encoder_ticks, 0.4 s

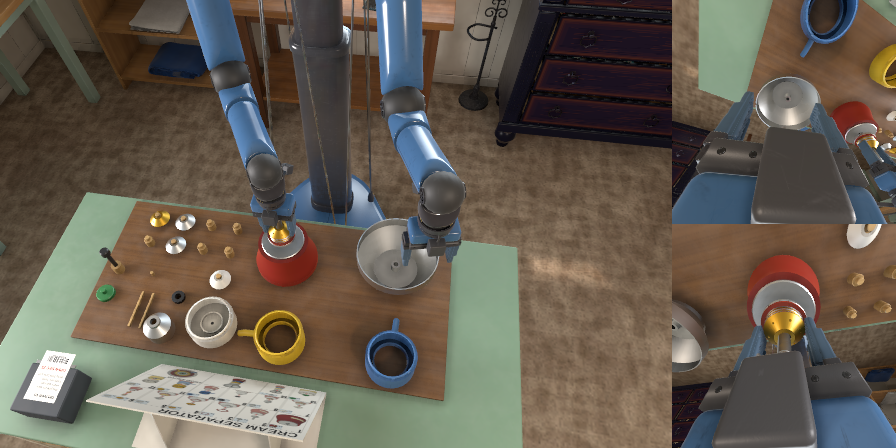R joints -30 12 85 0 -97 30, 450 -1 177, -1 0 -100, 0 -100 0, 57. L joints 18 23 89 0 -112 -3, 541 360 290, 0 0 -100, 24 -97 0, 83. Torso joints 844. Base. Camera 1066 293 1197, -53 -13 -84, -18 98 -4
1708,2179,3018,2052,944,2390,57,2247,2307,3066,2050,772,2009,83,844,0,0,2048

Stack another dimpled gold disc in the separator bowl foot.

1708,2179,3018,2052,944,2390,72,2247,2307,3066,2051,773,2009,83,844,0,0,2048
